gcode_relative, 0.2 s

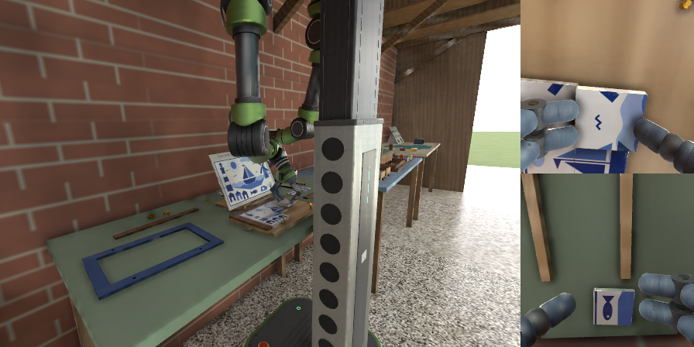R 525 -359 69, -1 1 -100, -6 100 1, 48, tips 0 -33 129, 12 32 130, -12 32 131. L 153 -44 35, 0 0 -100, -100 0 0, 42, tips 0 29 129, 12 -30 131, -12 -30 131. Base. Camera -388 720 358, 65 -73 -21, -75 -66 -3

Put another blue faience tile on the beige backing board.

T1 G91 G1 X33.5 Y4.5 Z-10.8 A-0.4 B0.0 C-3.7 S48.2
T2 G91 G1 X0.0 Y0.0 Z0.0 A0.0 B0.0 C0.0 S27.3
